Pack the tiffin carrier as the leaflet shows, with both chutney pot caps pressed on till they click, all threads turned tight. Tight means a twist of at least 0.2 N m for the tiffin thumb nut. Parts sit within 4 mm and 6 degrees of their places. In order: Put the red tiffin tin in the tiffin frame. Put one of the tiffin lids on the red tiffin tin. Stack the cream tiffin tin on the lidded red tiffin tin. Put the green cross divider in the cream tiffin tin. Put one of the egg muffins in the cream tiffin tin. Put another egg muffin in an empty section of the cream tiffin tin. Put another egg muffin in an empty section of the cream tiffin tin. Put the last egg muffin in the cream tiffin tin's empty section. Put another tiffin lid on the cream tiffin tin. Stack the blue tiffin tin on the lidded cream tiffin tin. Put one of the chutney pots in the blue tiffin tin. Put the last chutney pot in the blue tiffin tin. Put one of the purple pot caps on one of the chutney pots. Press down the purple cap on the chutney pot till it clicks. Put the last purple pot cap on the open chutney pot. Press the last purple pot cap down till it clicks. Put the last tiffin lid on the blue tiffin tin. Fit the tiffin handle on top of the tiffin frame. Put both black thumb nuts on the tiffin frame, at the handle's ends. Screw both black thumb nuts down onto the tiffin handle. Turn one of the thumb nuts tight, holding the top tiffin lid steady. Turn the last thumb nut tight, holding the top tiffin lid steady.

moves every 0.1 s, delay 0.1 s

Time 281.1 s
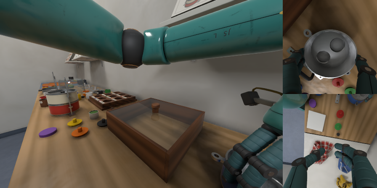C514 R587486206500600500553500585024t500479645i512520646m488520647e597448135 L557543277501600501600499501124t500573646i512431647m488431647e495487319 E546514

L497495502506498493500
L493487505506498493500
L488478508505499493500
L483468512503499494500
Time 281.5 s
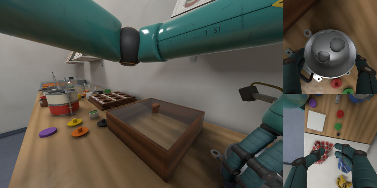C514 R587486206500600500553500585024t500479645i512520646m488520647e597448135 L556540278511599509599489502124t500573646i512431647m488431647e493485321 E546514

L477463515502498496500
L472461517
L468463519501499499500
L465466520500499500500e464477516
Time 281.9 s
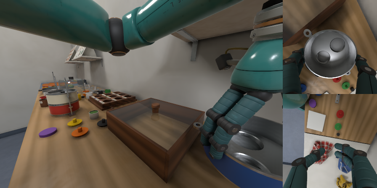C514 R587486206500600500553500585024t500479645i512520646m488520647e597448135 L546525284518598513598482504124t500572646i512431647m488431647e483477328 E546514

L463469521499499502500e460478514
L461472522498499503500e456482512
L459475523497499503500e452485510
L457479523497499503500e449487507
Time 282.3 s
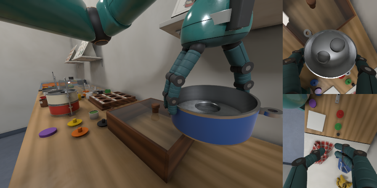C514 R587486206500600500553500585024t500479645i512520646m488520647e597448135 L530511294517598513598483505124t500573646i512431647m488431647e465468334 E546514

L457480524497499503500
L456481524497499503500
L456483524497499503500
L456484525498499503500
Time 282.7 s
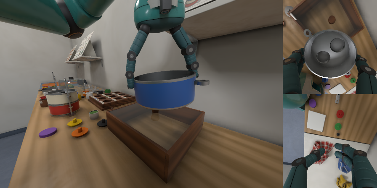C514 R587486206500600500553500585024t500479645i512520646m488520647e597448135 L511503304513599509599487507124t500573646i512431647m488431647e441463336 E546514

L456485525498499503500
L455487525498499502500
L455488525498498502500
L455488526498498502500
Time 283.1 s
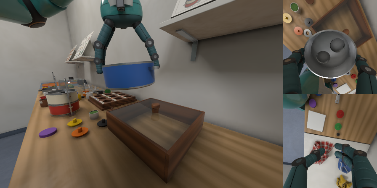C514 R587487206500600500553500585024t500479645i512520646m488520647e597448135 L492497315509599506599490509124t500573646i512431647m488431647e416456328 E546514

L455489526498499502500
L455490526498499501500
L454491526498499501500
L454492527t500477506i500520504e476483464
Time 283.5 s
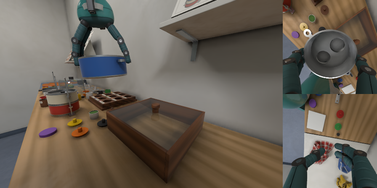C514 R587487206500600500553500585024t500479645i512520646m488520647e597448135 L472492326507600503599493512124t500573646i512431647m488431647e395446311 E546514

L455493527499499502500
L455494527
L454495527499499501500
L455496527499499501500
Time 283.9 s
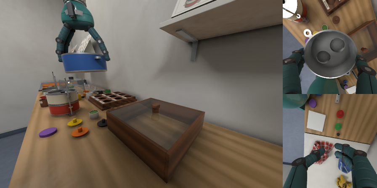C514 R587487206500600500553500585024t500479645i512520646m488520647e597448135 L452489338505600501599494513125t500573646i512431647m488431647e387439297 E546514

L455498527499499502500
L456500527
L456502528500499502500
L456503528
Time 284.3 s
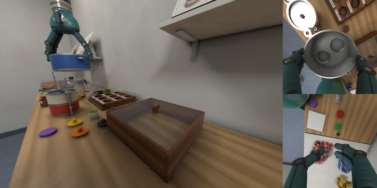C514 R587487206500600500553500585024t500479645i512520646m488520647e597448135 L432489351504600499599496514125t500573646i512431647m488431647e385437292 E546514

L457505528500499501500e501505506
L458506528500498502500e502507509
L459507528e504506511
L465506524501499502500e504505511
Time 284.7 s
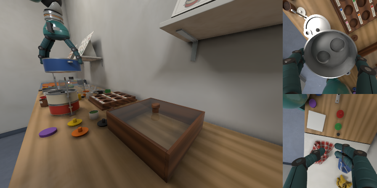C514 R587486206500600500553500585024t500479645i512520646m488520647e597448135 L413491363502600499599498516125t500573646i512431647m488431647e385439295 E546514

L471506519
L480504513
L488502508
L495500504
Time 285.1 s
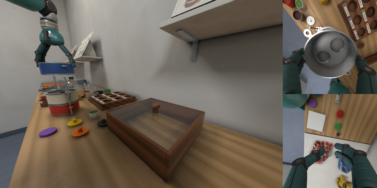C514 R587486206500600500553500585024t500479645i512520646m488520647e597448135 L400494372501600500599499517125t500573646i512431647m488431647e387441299 E546514

hold
L500499500500499501500
hold
hold
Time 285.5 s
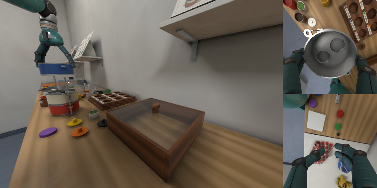C514 R587486206500600500553500585024t500479645i512520646m488520647e597448135 L398494373500600500598500517125t500573646i512431647m488431647e387442300 E546514

hold
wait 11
L497502502501501500500
L494505504502501500500
L495511503502500500500
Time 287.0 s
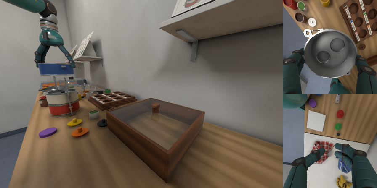C514 R587486206500600500553500585024t500479645i512520646m488520647e597448135 L398494374500600500599500517125t500573646i512431647m488431647e387442300 E546514

L497516501
L499519500
L500518500
L500513500501500501500
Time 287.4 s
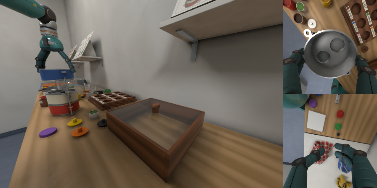C514 R587486206500600500553500585024t500479645i512520646m488520647e597448135 L396501375500600502599500517125t500573646i512431647m488431647e387442300 E546514

L500508500
L500506500
L501507500
L501507500
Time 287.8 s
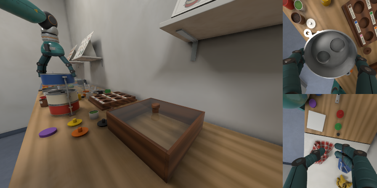C514 R587486206500600500553500585024t500479645i512520646m488520647e597448135 L396506375499600503599500517125t500573646i512431647m488431647e387442299 E546514

L500505500
L500502499
L500500499
hold
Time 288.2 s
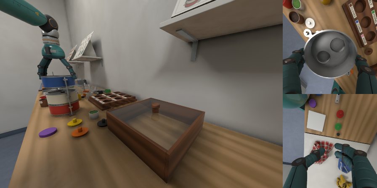C514 R587486206500600500553500585024t500479645i512520646m488520647e597448135 L396508375499600503599500517125t500573646i512431647m488431647e387442300 E546514

hold
L500504501
L500510501
L501513500t500478506m500520504
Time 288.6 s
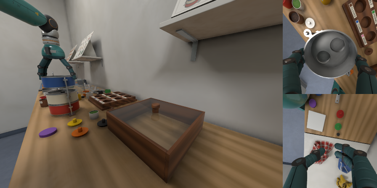C514 R587486206500600500553500585024t500479645i512520646m488520647e597448135 L396509375499600503599500517125t500573646i512431647m488431647e387442300 E546514

L500513500
L500511500
L500507500
hold
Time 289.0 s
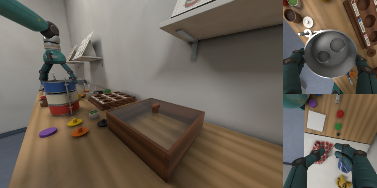C514 R587486206500600500553500585024t500479645i512520646m488520647e597448135 L396515375499600502599500517125t500573646i512431647m488432647e387443301 E546514

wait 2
L500502500t500489503i500510502m500509502
Lt500499500i500500501m500500501
Lt500501499i500498500m500499500
Lt500502499i500498500m500498500
Lt500503499i500497500m500497500
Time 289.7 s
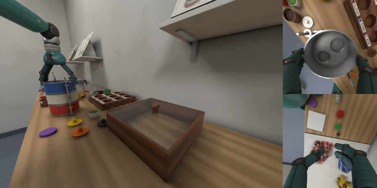C514 R587487206500600500553500585024t500479645i512520646m488520647e597448135 L396515375499600503599500517126t500575645i512429647m488429647e387443301 E546514

Lt500508496i500492496m500491496
Lt500507496i500492496m500492496
Lt500503498
Lm500497498
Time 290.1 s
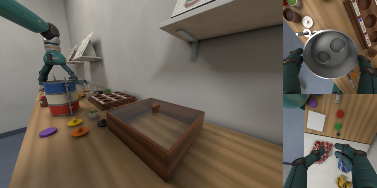C514 R587486206500600500553500585024t500479645i512520646m488520647e597448135 L396516375499600503599500517126t500582642i512422644m488423644e387443301 E546514

hold
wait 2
L500498500
L500494500
L500489500
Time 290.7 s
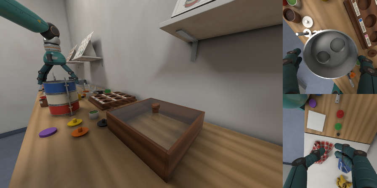C514 R587486206500600500553500585024t500479645i512520646m488520647e597448135 L396515375499600503599500517126t500582642i512420643m488420643e387443301 E546514

L500483500
L500478500
L500475500499500499500
L500478500
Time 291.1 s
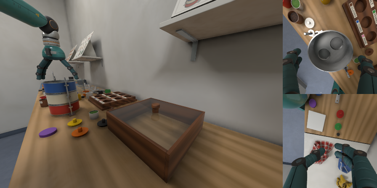C514 R587486206500600500553500585024t500479645i512520646m488520647e597448135 L396508375499600503599500517126t500582642i512420643m488420643e387442300 E546514

L501485500498500499500
L500491500
Le499504502
hold
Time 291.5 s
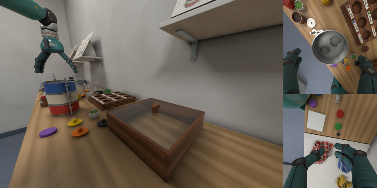C514 R587486206500600500553500585024t500479645i512520646m488520647e597448135 L396501375501600501599499517126t500582642i512420643m488420643e387442300 E546514

hold
L500500500
hold
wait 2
L506500500500502500500t500489504i500508504m500506504
